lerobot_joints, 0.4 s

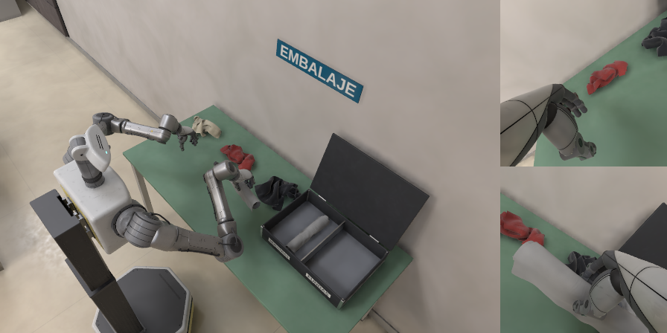R joints 39 31 -42 113 18 -99 66, 650 -152 177, 0 0 -100, 98 -18 0, 25, tips 15 26 135, 25 68 136, 6 68 136, -11 67 133. L joints 42 58 -50 121 39 -83 68, 619 250 184, -9 0 -100, -99 -5 9, 59, tips 12 -13 134, 25 -88 136, 6 -89 135, -12 -89 132. Torso joints 792. Base. Camera -137 -982 1603, 47 47 -75, 72 -69 2
{"right_j1.pos": 39.3, "right_j2.pos": 31.3, "right_j3.pos": -42.4, "right_j4.pos": 112.8, "right_j5.pos": 17.8, "right_j6.pos": -98.9, "right_j7.pos": 65.7, "right_grip.pos": 25, "right_thumb_x.pos": 14.5, "right_thumb_y.pos": 26.4, "right_thumb_z.pos": 134.6, "right_index_x.pos": 25.1, "right_index_y.pos": 68.4, "right_index_z.pos": 136.2, "right_middle_x.pos": 6.5, "right_middle_y.pos": 67.6, "right_middle_z.pos": 135.7, "right_ring_x.pos": -11.3, "right_ring_y.pos": 67.0, "right_ring_z.pos": 132.5, "left_j1.pos": 42.5, "left_j2.pos": 57.7, "left_j3.pos": -50.2, "left_j4.pos": 121.4, "left_j5.pos": 39.5, "left_j6.pos": -82.6, "left_j7.pos": 68.3, "left_grip.pos": 57, "left_thumb_x.pos": 12.4, "left_thumb_y.pos": -13.1, "left_thumb_z.pos": 134.0, "left_index_x.pos": 24.7, "left_index_y.pos": -88.5, "left_index_z.pos": 135.6, "left_middle_x.pos": 6.3, "left_middle_y.pos": -88.6, "left_middle_z.pos": 135.2, "left_ring_x.pos": -11.7, "left_ring_y.pos": -89.1, "left_ring_z.pos": 131.5, "t1.pos": 792.1, "forward.pos": 0.0, "left.pos": 0.0, "turn_left.pos": 0.0}

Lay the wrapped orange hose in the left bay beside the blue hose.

{"right_j1.pos": 39.4, "right_j2.pos": 31.3, "right_j3.pos": -42.4, "right_j4.pos": 112.7, "right_j5.pos": 17.8, "right_j6.pos": -98.9, "right_j7.pos": 65.7, "right_grip.pos": 10, "right_thumb_x.pos": 17.2, "right_thumb_y.pos": 54.7, "right_thumb_z.pos": 126.5, "right_index_x.pos": 23.1, "right_index_y.pos": 52.8, "right_index_z.pos": 131.0, "right_middle_x.pos": 6.6, "right_middle_y.pos": 60.0, "right_middle_z.pos": 132.8, "right_ring_x.pos": -11.3, "right_ring_y.pos": 61.1, "right_ring_z.pos": 130.3, "left_j1.pos": 42.4, "left_j2.pos": 57.7, "left_j3.pos": -50.2, "left_j4.pos": 121.3, "left_j5.pos": 39.5, "left_j6.pos": -82.5, "left_j7.pos": 68.2, "left_grip.pos": 57, "left_thumb_x.pos": 12.7, "left_thumb_y.pos": -12.9, "left_thumb_z.pos": 134.0, "left_index_x.pos": 24.6, "left_index_y.pos": -88.7, "left_index_z.pos": 135.6, "left_middle_x.pos": 6.3, "left_middle_y.pos": -88.7, "left_middle_z.pos": 135.1, "left_ring_x.pos": -11.6, "left_ring_y.pos": -89.3, "left_ring_z.pos": 131.5, "t1.pos": 792.1, "forward.pos": 1.1, "left.pos": -11.2, "turn_left.pos": 0.0}
